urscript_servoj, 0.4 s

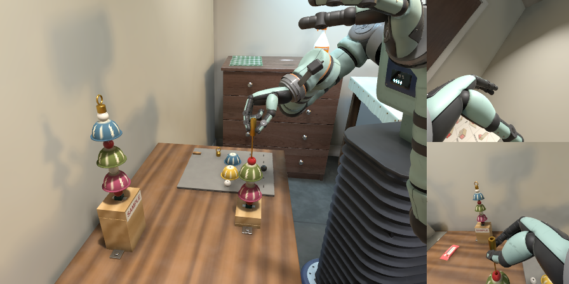R joints 56 9 -41 111 35 -116 148, 523 72 240, 43 62 -65, 84 -54 4, 1, tips 13 30 104, 13 49 105, 6 37 55. L joints 44 18 18 132 19 -81 105, 546 315 475, 94 -35 1, -33 -88 -34, 81, tips 13 10 103, 18 -89 104, 3 -90 105. Torso joints 234. Base. Camera 690 601 483, -13 -88 -45, -99 16 -1
servoj([0.9826, 0.1636, -0.7229, 1.9337, 0.6143, -2.0194, 2.5792]) # right
rq_move(253) # right
set_thumb([0.013, 0.030, 0.104]) # right
set_index([0.013, 0.049, 0.105]) # right
set_middle([0.006, 0.037, 0.055]) # right
servoj([0.7640, 0.3174, 0.3117, 2.2953, 0.3399, -1.4147, 1.8305]) # left
rq_move(0) # left
set_thumb([0.013, 0.010, 0.103]) # left
set_index([0.018, -0.089, 0.104]) # left
set_middle([0.003, -0.090, 0.105]) # left
set_torso([0.234])
set_base([0.000, 0.000, 0.0000])

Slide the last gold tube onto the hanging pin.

servoj([0.9673, 0.1745, -0.7433, 1.9264, 0.5888, -1.9840, 2.5778]) # right
rq_move(255) # right
set_thumb([0.014, 0.036, 0.102]) # right
set_index([0.014, 0.044, 0.104]) # right
set_middle([0.005, 0.037, 0.055]) # right
servoj([0.7637, 0.3173, 0.3113, 2.2952, 0.3387, -1.4130, 1.8305]) # left
set_middle([0.003, -0.089, 0.105]) # left
set_base([0.000, 0.000, -0.0004])
